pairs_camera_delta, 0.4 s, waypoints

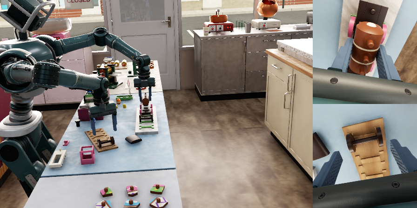R -224 113 1517, 6 94 32, -91 18 -38, 82. L -59 -28 1887, 5 94 32, 100 -6 2, 39. Base. Camera 1508, -5 -95 -32

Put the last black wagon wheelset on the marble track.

R: position x=+0 y=+14 z=+5 rotation rx=+0.0 ry=-0.1 rz=+0.2 | L: position x=+0 y=-1 z=+0 rotation rx=-0.2 ry=+0.8 rz=-2.1 grip=-3 | base forward=+0 left=+0 turn_left=+0.0
